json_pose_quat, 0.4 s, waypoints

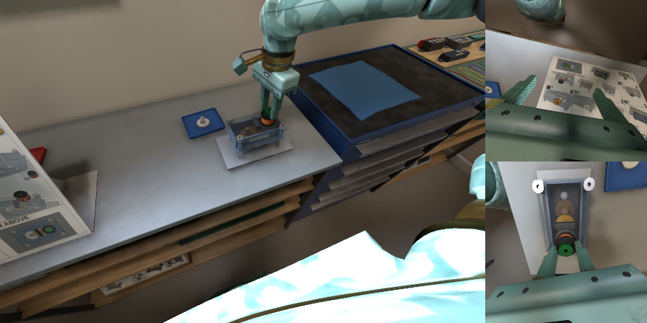R 514 -237 954, 0 0 -100, 98 20 0, 34. L 402 337 1106, 0 -1 -100, 1 100 -1, 110. Base. Head -21 55. Camera 168 -26 1280, 53 -20 -82, -36 -93 0
{"right": {"position": [0.514, -0.237, 0.954], "rotation": [0.000, -0.634, -0.773, -0.002], "gripper": 0.034}, "left": {"position": [0.402, 0.337, 1.106], "rotation": [0.000, 0.004, 1.000, -0.004], "gripper": 0.110}, "base": [0.000, 0.000, 0.000], "head": [-0.367, 0.963]}

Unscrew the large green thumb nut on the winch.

{"right": {"rotation": [0.001, -0.500, -0.866, -0.001], "gripper": 0.017}}
